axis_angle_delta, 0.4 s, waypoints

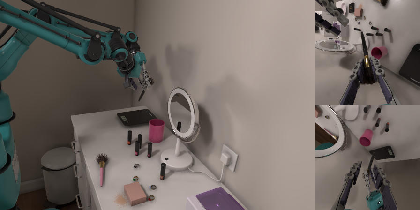R 639 -49 1084, 53 40 -75, -70 70 -12, 38. L 719 61 1048, 12 -63 -77, -41 67 -62, 20. Camera 243 -981 1457, 43 81 -41, 90 -44 7

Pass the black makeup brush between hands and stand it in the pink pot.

right position: -3.8 -10.1 4.0; rotation: -0.05 -0.96 -0.28 0.1
left position: 1.2 -2.0 0.5; rotation: 0.38 -0.78 -0.50 15.3; gripper: 0.0
